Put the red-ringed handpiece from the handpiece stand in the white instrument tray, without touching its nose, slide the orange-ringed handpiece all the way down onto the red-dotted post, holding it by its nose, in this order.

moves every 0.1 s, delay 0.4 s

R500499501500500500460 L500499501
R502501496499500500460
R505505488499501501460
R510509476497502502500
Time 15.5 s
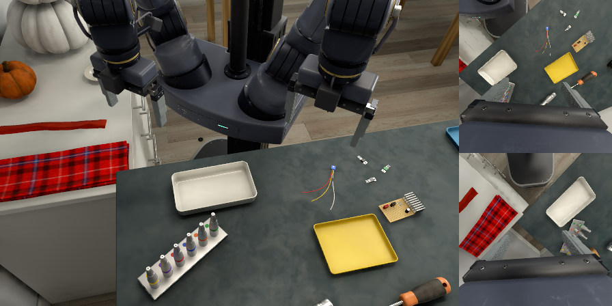C551 R452621380500600500588500453110e440557457 L539611360500600500588500453110e567555433

R515513465494504504500
R518516458492505506460
R519518454491505507460
R519518453490505507470
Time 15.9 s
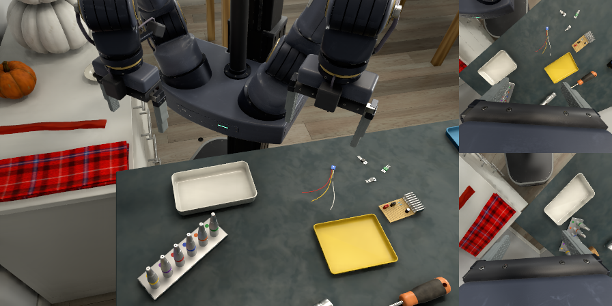C551 R454623376499600499587500452102e442558455 L539611360500600500588500453110e567555433

R519518453489506507500 L499499502
R518519453489507507500
R517519455488507508500
R516521456487507509500
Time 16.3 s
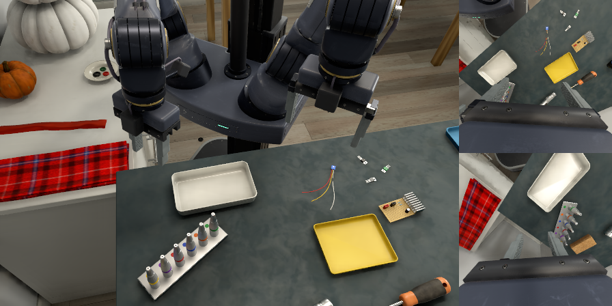C551 R462630356490599489584502445044e451565442 L540611360500600500588500453110e567555433

R514520462486508510500
R510520471487508509500
R505516483489506507500
R502510492492503505500
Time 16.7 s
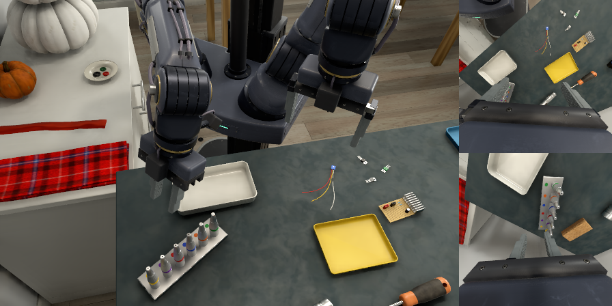C551 R469639336476594475577502437036e463578428 L539611360500600500588500453110e567555433

R500504498
hold
hold
hold
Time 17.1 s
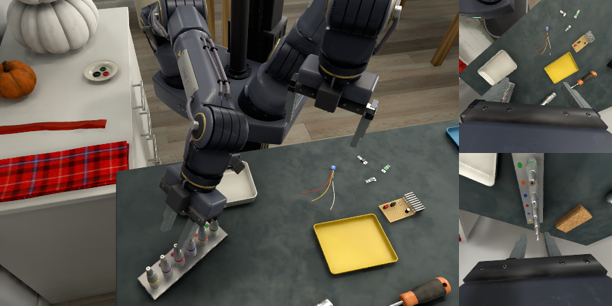C551 R473647324461584462570500428036e475591422 L539611360500600500588500453110e567555433

hold
hold
R499498503
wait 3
R500505501
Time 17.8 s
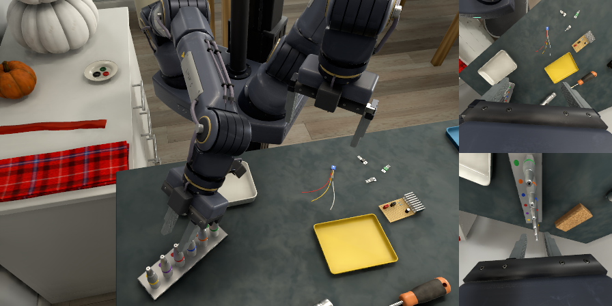C551 R473648324461584462570500429036e476591422 L539611360500600500588500453110e567555433

R500512501500501500500
R500518501
R500522501
R500525501
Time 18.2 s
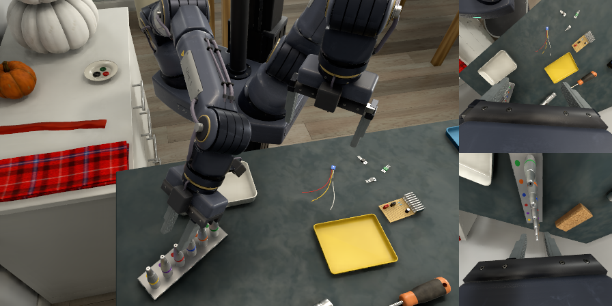C551 R473647324461584462570500429036e476591422 L539611360500600500588500453110e567555433

R500524501
R499519501
R499514501
R500510502
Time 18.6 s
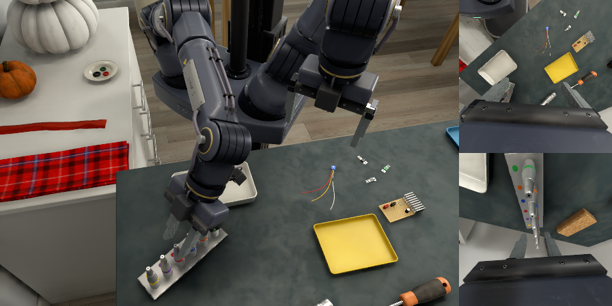C551 R473655324461584462569500428036e476593421 L539611360500600500588500453110e567555433

R500507502
hold
hold
R500499501500500500479
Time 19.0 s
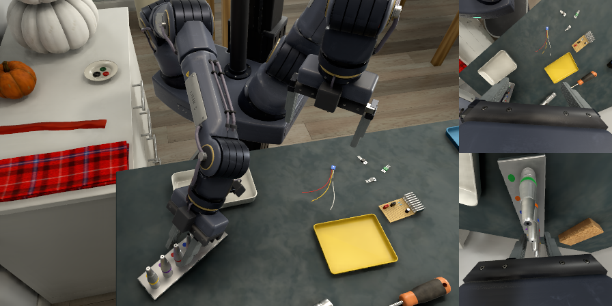C551 R473664324461584462569500428036e477596420 L539611360500600500588500453110e567555433

hold
hold
hold
hold
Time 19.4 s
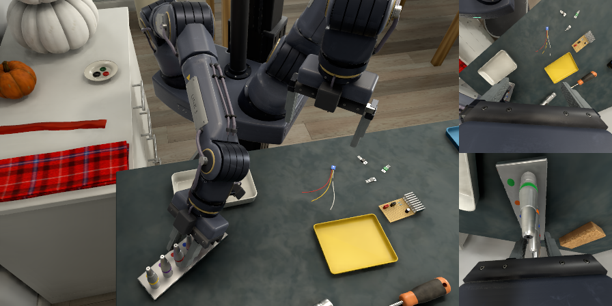C551 R473666324461584462569500428036e478596420 L539611360500600500588500453110e567555433

hold
R499498502500500500495
hold
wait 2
R499491501
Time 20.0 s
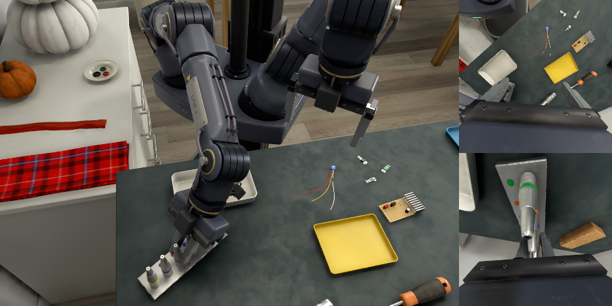C551 R473666324461584462569500428019e478597420 L539611360500600500588500453110e567555433

R500482501
R500471502
R500464502500500499500
R500458503502500498500
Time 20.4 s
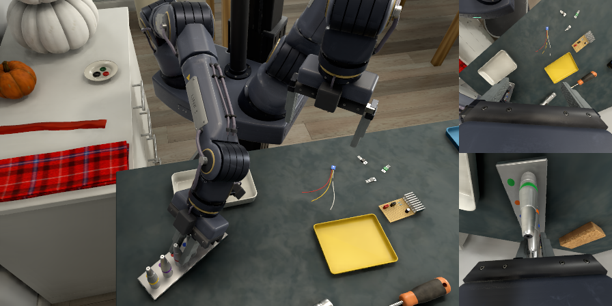C551 R473665324461584463569500428019e478596420 L539611360500600500588500453110e567555433

R501459506505500496500
R502468509508499492500
R503482514512499488500
R504490518514499487500
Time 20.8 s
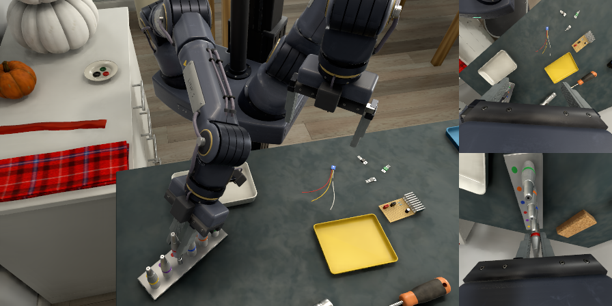C551 R473653324461584463569500428019e476593421 L539611360500600500588500453110e567555433

R505495520514499487500
R506499523514500487500
R507503526514500487500
R507506528514499487500
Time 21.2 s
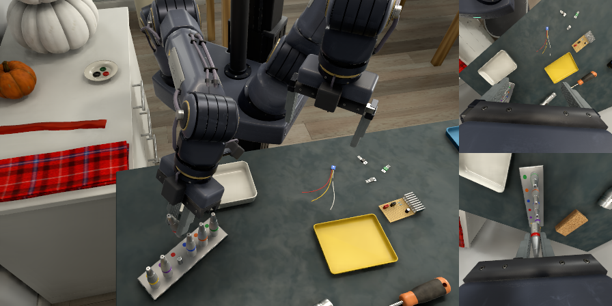C551 R475641328474593475570501429019e471593419 L539611360500600500588500453110e567555433

R506508529514499487500
R507511530514499487500
R507512530514499487500
R507513530514499487500
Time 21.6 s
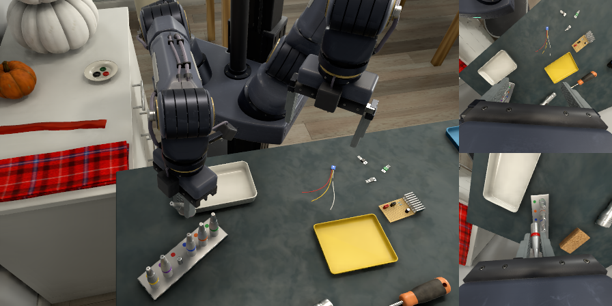C551 R478641338493600495571501430019e466596417 L539611360500600500588500453110e567555433

R506515529514499487500
R506516528513499487500
R506516527513499487500
R506516525514500487500
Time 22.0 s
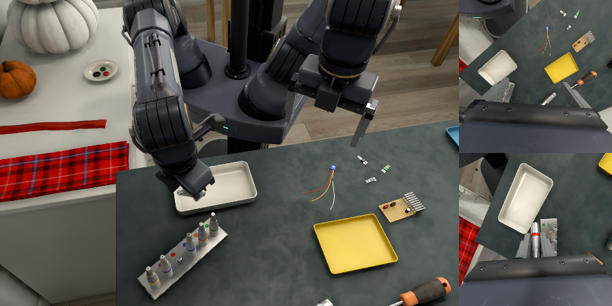C551 R482647352515597519573502431019e457591418 L539611360500600500588500453110e567555433

R506516523514500487500
R505515520514499487500
R504514516513499487500
R503514512511499489500
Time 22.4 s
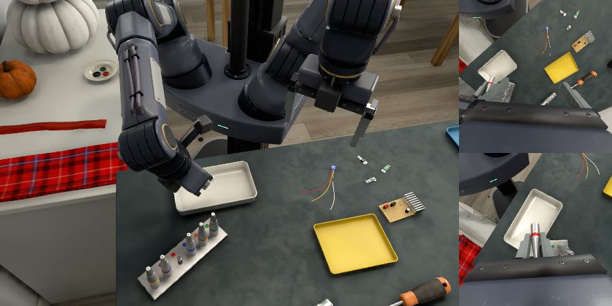C551 R484654362531588535574501433019e451591418 L539611360500600500588500453110e567555433

R501512509509499492500
R501506505505500496500
hold
hold
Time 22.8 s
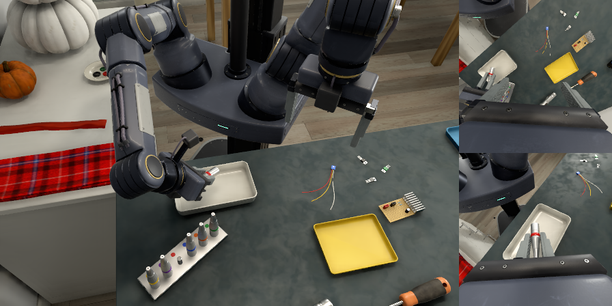C551 R487662370547570553575500434019e444601413 L539611360500600500588500453110e567555433

hold
R499505502
R499511502
R499515502500499499500
R499515502
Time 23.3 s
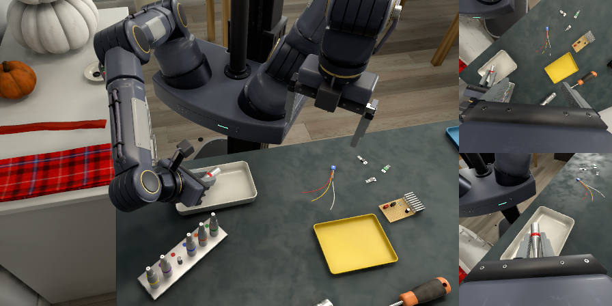C551 R487663371550566557575500434019e443604412 L539611360500600500588500453110e567555433

R499512501
R499509501
R500505501
R500503501499500500514
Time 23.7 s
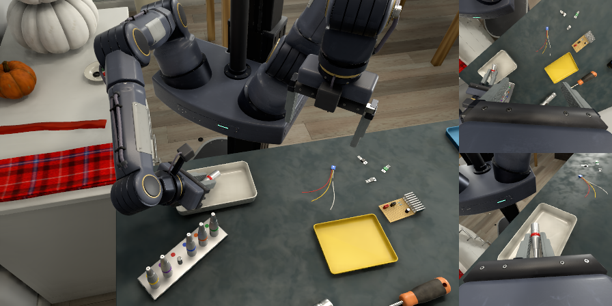C551 R487668371550565557575500434019e443606411 L539611360500600500588500453110e567555433

hold
hold
R500499502
hold
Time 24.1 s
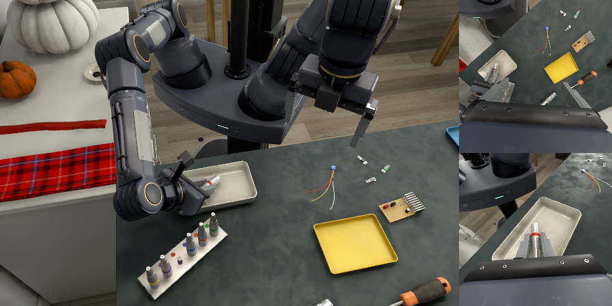C551 R487672371550565557575500434019e443608410 L539611360500600500588500453110e567555433

hold
hold
hold
hold
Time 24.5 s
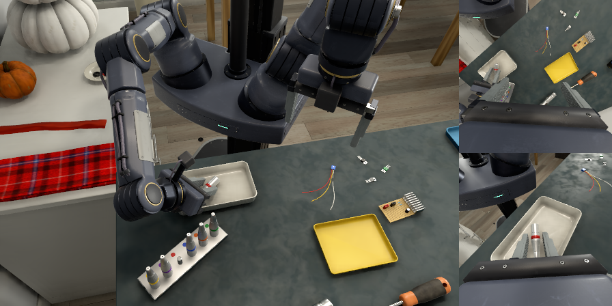C551 R487673371550566557575499434034e443608410 L539611360500600500588500453110e567555433

hold
R500488501
R499476501
R499472499495497501500
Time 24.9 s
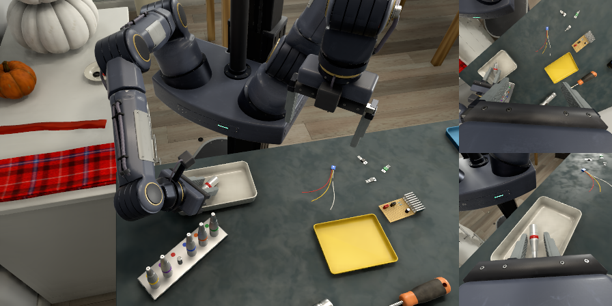C551 R487673371550566557575499434033e443608410 L539611360500600500588500453110e567555433

R498475496490493501500
R498480494487490501500
R498485492486489501500
R498488491485489501500
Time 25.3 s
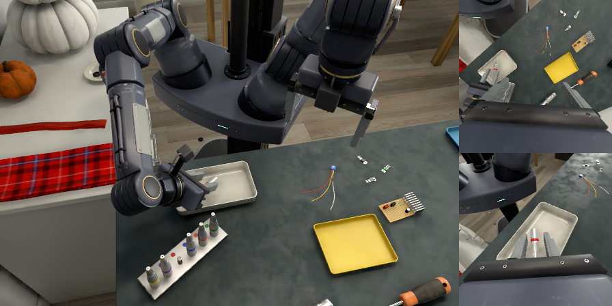C551 R487666371549566556576499435033e443605411 L539611360500600500588500453110e567555433

R498489490485488501487
R498488489485488500500
R499489488484489500500
R499490487484489501500
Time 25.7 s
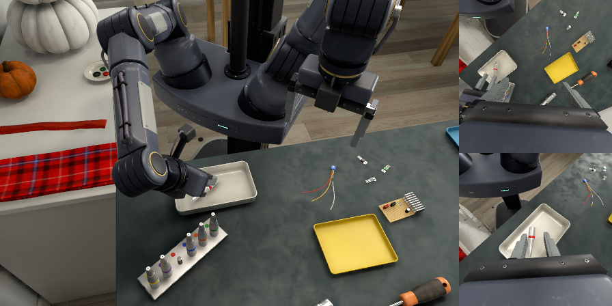C551 R486658367540578549585488448033e446599414 L539611360500600500588500453110e567555433

R499490486485489501500
R498490485485489501500
R498491485484489501500
R499493485484489501500
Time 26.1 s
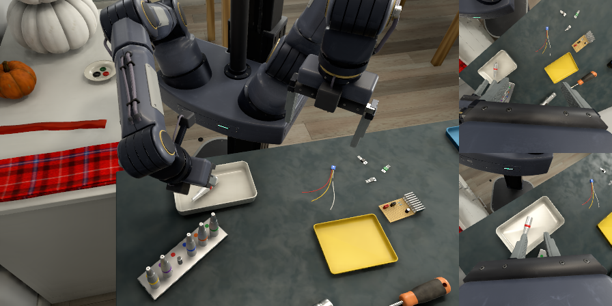C551 R485653361531589534593479470022e449592417 L539611360500600500588500453110e567555433

R499493485485489501500
R499493485485489501500
R500494485484489501500
R500495486484489501500
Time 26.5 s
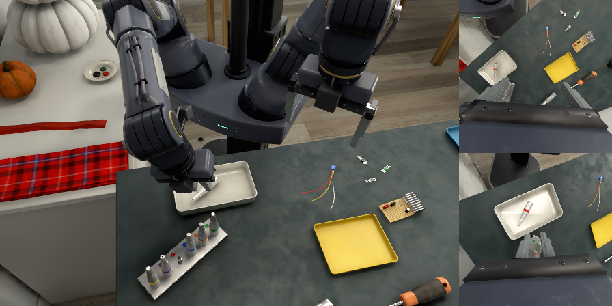C551 R485650354526595519597476489020e450589419 L539611360500600500588500453110e567555433

R500495486484489500500
R499496486484488500500
R499497487485489501500
R500498488485489501500
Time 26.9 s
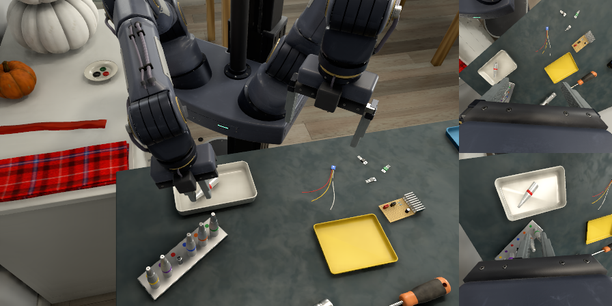C551 R485648347522598500597478511020e450585422 L539611360500600500588500453110e567555433

R500498489484489501500
R500499491484489501500
R500500492485489501500
R501503494487490500500
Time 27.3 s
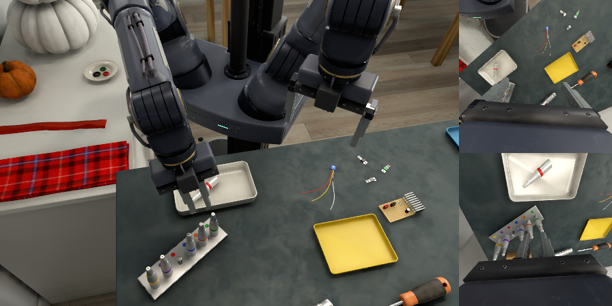C551 R485646341523596482593484533020e447581425 L539611360500600500588500453110e567555433

R500504496488492500500
R499503499493495500500
R500500501
hold
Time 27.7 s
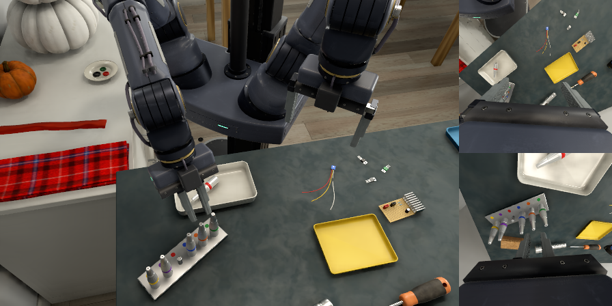C551 R485647336526590465586495550020e443577429 L539611360500600500588500453110e567555433

hold
R499503501
R499508501
R500513501499500500500
R500515501
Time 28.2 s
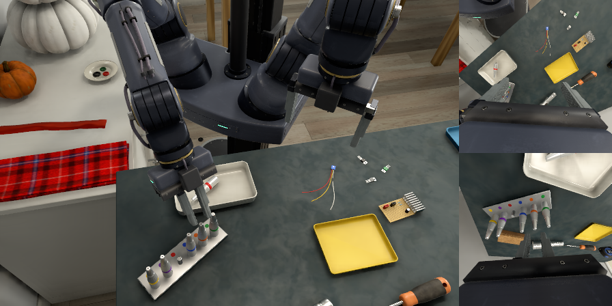C551 R485648335528587459583500556020e440576430 L539611360500600500588500453110e567555433

R499514502
R499511502
R500507501
R500504501
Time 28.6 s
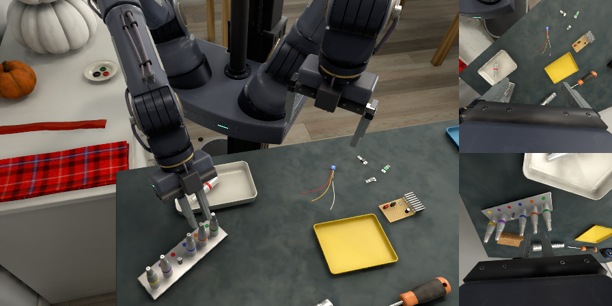C551 R485652335528587458583500556020e440577429 L539611360500600500588500453110e567555433

hold
hold
R500499502500500500496
hold
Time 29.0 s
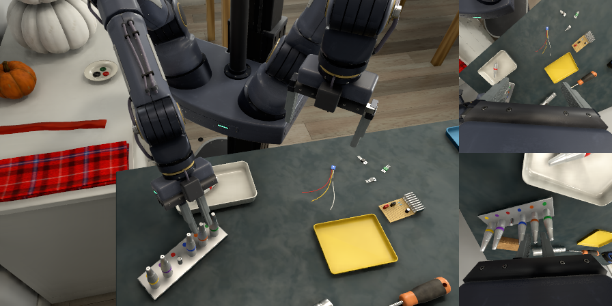C551 R485657335528587458583500556020e440579428 L539611360500600500588500453110e567555433

hold
R499499501
hold
R499499501500500500496
R500499501
R500499501500500500497
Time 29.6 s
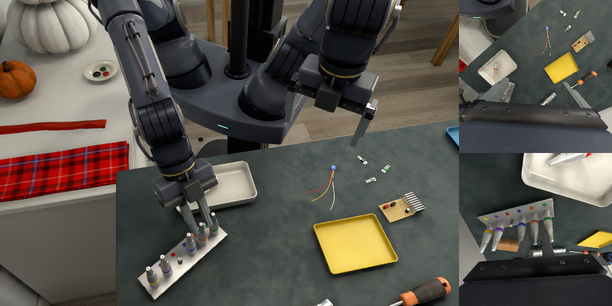C551 R485657335528587458583500556017e440579428 L539611360500600500588500453110e567555433

hold
R500499502500500500497
R500499502500500500497
R500499501500500500497
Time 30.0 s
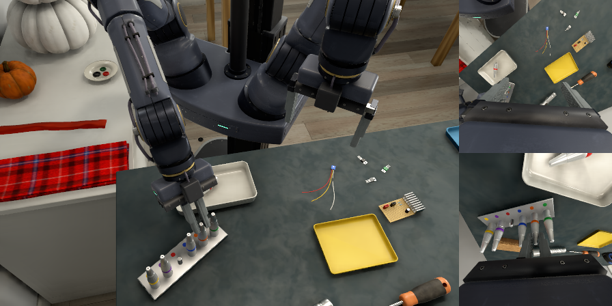C551 R485657335528587459583500556012e440579427 L539611360500600500588500453110e567555433

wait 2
R499492502
R499483502
R500472501
R500465501
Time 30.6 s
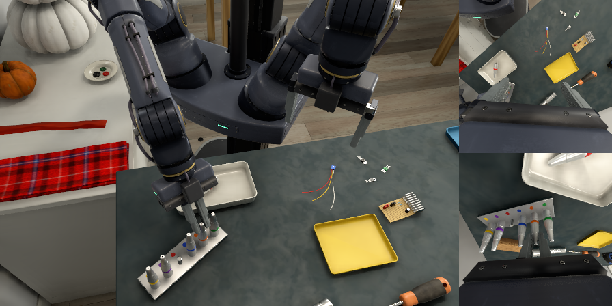C551 R485657335528587459583500556012e440579427 L539611360500600500588500453110e567555433

R498461500
R496462498
R492467493
R488475488
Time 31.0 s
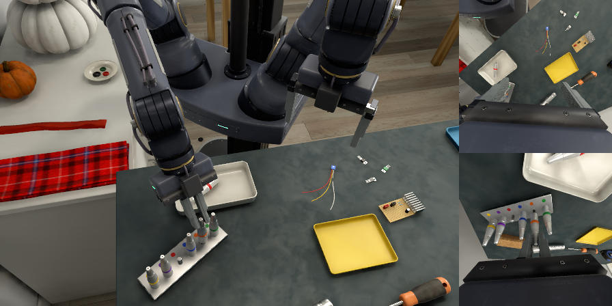C551 R485651335528587459583500556012e440577429 L539611360500600500588500453110e567555433

R483488485
R481499483
R483512485
R486522488
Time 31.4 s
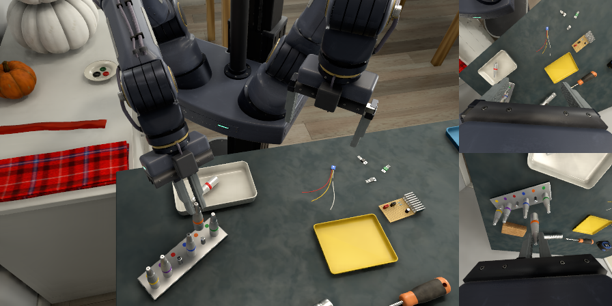C551 R483635333528587459583500556012e441575431 L539611360500600500588500453110e567555433

R491529493
R496532498499500500500
R499527501499500500497
R499517501
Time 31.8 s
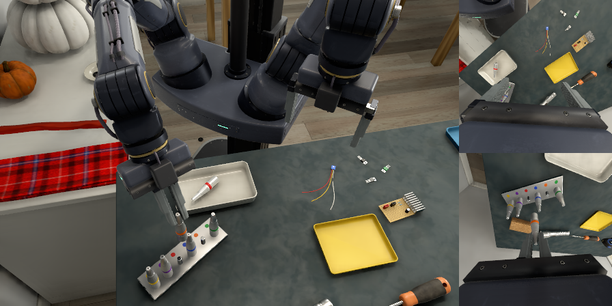C551 R476634326528587459583500556012e439581426 L539611360500600500588500453110e567555433

R499508502
hold
R500499502
hold
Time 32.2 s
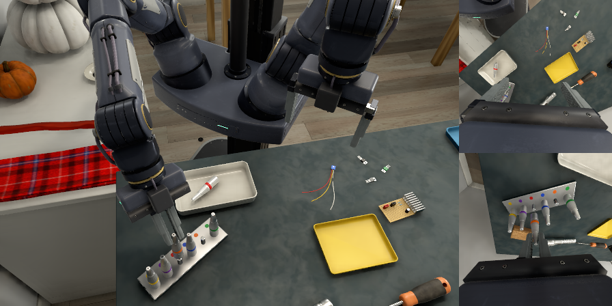C551 R474648324528587458583500556012e437584424 L539611360500600500588500453110e567555433

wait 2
R500500501
R500502501
R499504502
R499505502
R499504501
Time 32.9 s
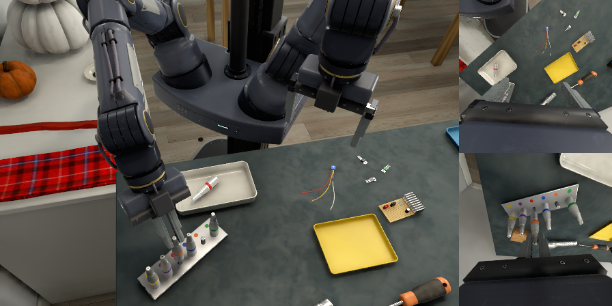C551 R474650324528587458583500556012e437585423 L539611360500600500588500453110e567555433

R500504501
R500504501
R499504502
R499505502
